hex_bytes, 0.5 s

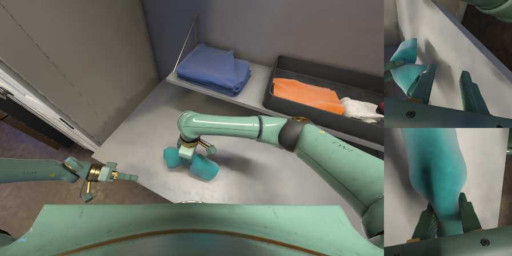R -13 557 219, -5 99 -16, -30 -16 -94, 29. L -241 591 148, 86 51 -1, -50 84 22, 36. Base. Head 0 56. Camera 675, 0 83 56, 100 0 0

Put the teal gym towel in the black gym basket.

8EF7D95F97F4795A57C34800800800800800800AB3800800800800800
